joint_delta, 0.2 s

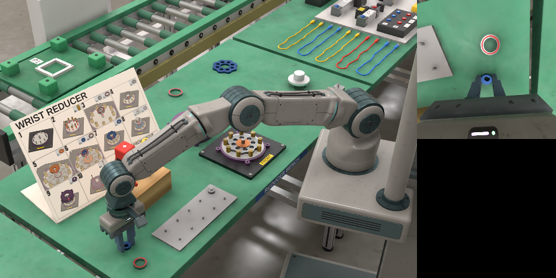R joints -41 68 10 45 -10 68 73, 563 491 13, 0 -1 -100, 43 90 -1, 24. Torso joints 533. Base. Camera -5 1446 1152, 27 -76 -59, -94 -33 0

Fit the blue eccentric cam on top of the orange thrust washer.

R507469504541498490482476 B500500500
